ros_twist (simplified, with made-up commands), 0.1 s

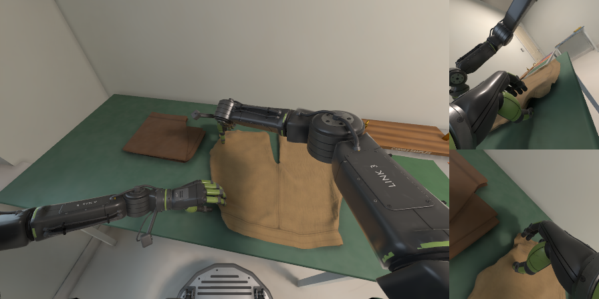R 647 6 799, 1 0 -100, 100 -4 1, 62, tips 15 8 124, 24 85 125, 7 85 125, -10 40 66, -21 39 59. L 328 28 795, 12 -67 -73, -11 72 -68, 42, tips 15 -18 124, 21 -76 125, 4 -75 125, -13 -76 122, -28 -78 109. Base. Head 0 48. Camera 101 2 1311, 67 0 -75, 0 -100 0

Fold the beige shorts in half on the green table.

right_twist: {linear: {x: -0.002, y: 0.006, z: -0.005}, angular: {x: 0.00, y: 0.00, z: 0.00}}
right_gripper: {position: 0.063}
right_thumb: {thumb_x: 0.000, thumb_y: 0.000, thumb_z: 0.000}
right_index: {index_x: 0.000, index_y: 0.000, index_z: 0.000}
right_middle: {middle_x: 0.000, middle_y: 0.000, middle_z: 0.000}
right_ring: {ring_x: 0.000, ring_y: 0.000, ring_z: 0.000}
right_little: {little_x: 0.000, little_y: 0.000, little_z: 0.000}
left_twist: {linear: {x: 0.007, y: -0.027, z: -0.004}, angular: {x: 0.00, y: 0.00, z: 0.00}}
left_gripper: {position: 0.042}
left_thumb: {thumb_x: 0.000, thumb_y: 0.000, thumb_z: 0.000}
left_index: {index_x: 0.000, index_y: 0.000, index_z: 0.000}
left_middle: {middle_x: 0.000, middle_y: 0.000, middle_z: 0.000}
left_ring: {ring_x: 0.000, ring_y: 0.000, ring_z: 0.000}
left_little: {little_x: 0.000, little_y: 0.000, little_z: 0.000}
cmd_vel: {linear: {x: 0.000, y: 0.000}, angular: {z: 0.00}}
head: {pan: 0.00, tilt: 0.00}
